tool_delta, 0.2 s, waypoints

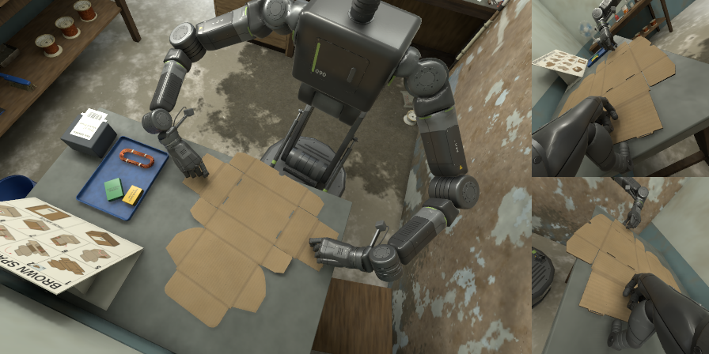R -205 898 425, 9 99 -9, 71 -13 -70, 28, tips 16 17 106, 16 77 108, 6 44 74, -10 40 66, -22 39 60. L 221 900 150, -11 99 5, 93 12 -35, 29, tips 16 -17 107, 16 -77 108, 6 -44 75, -10 -40 66, -22 -39 60. Base. Camera 900, 4 91 41, 100 -4 0

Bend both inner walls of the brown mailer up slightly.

R501502503500500500501t501501500i500500500m500500500r500500500l501500500 L501497503500500499499t500500500i500500500m500500499r500500501l501500500 B500500500
